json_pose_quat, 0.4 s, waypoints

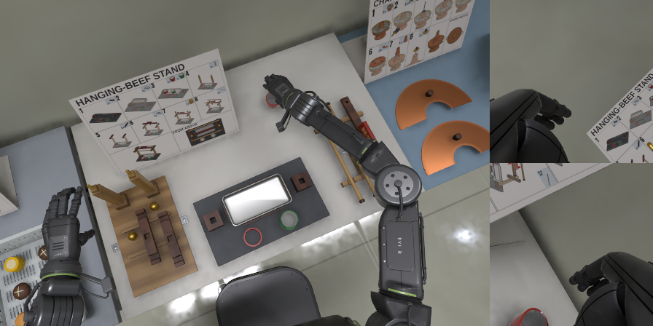R 754 -172 115, 30 -9 -95, 88 41 24, 74, tips 13 -4 105, 17 83 106, 3 83 105, -10 84 102, -23 83 89. L 469 340 369, 60 -6 -80, -80 7 -60, 81, tips 13 10 103, 18 -89 104, 3 -89 105, -11 -90 102, -24 -88 86. Base. Camera 295 45 1047, 27 -7 -96, -25 -97 0
{"right": {"position": [0.754, -0.172, 0.115], "rotation": [0.153, 0.539, 0.827, 0.045], "gripper": 0.074, "thumb": [0.013, -0.004, 0.105], "index": [0.017, 0.083, 0.106], "middle": [0.003, 0.083, 0.105], "ring": [-0.010, 0.084, 0.102], "little": [-0.023, 0.083, 0.089]}, "left": {"position": [0.469, 0.340, 0.369], "rotation": [0.212, -0.641, 0.699, -0.234], "gripper": 0.081, "thumb": [0.013, 0.010, 0.103], "index": [0.018, -0.089, 0.104], "middle": [0.003, -0.089, 0.105], "ring": [-0.011, -0.090, 0.102], "little": [-0.024, -0.088, 0.086]}, "base": [0.000, 0.000, 0.000]}

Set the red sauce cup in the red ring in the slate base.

{"right": {"position": [0.780, -0.183, 0.033], "rotation": [0.157, 0.541, 0.825, 0.041], "gripper": 0.075, "index": [0.017, 0.085, 0.105], "middle": [0.004, 0.083, 0.105], "ring": [-0.010, 0.083, 0.102], "little": [-0.023, 0.083, 0.088]}, "left": {"position": [0.470, 0.341, 0.369], "rotation": [0.212, -0.641, 0.699, -0.235]}}
